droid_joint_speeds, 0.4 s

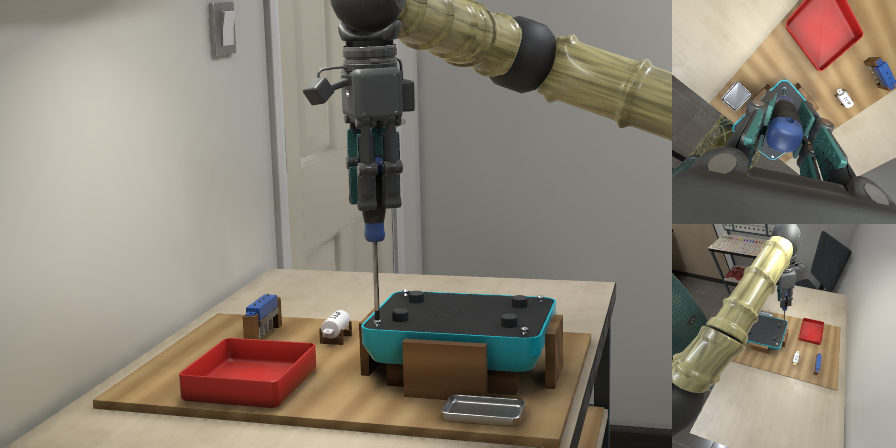R joints 109 18 96 93 -72 -101 -130, 682 103 1108, 0 -1 -100, 46 -89 1, 31. Torso joints 526. Base. Camera 394 1362 1339, 25 -95 -20, -97 -25 -4

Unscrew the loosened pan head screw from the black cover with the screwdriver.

[0.06, 0.00, -0.05, -0.02, 0.06, 0.03, -0.39, 0.80, -0.001, 0.000, 0.000, 0.000]
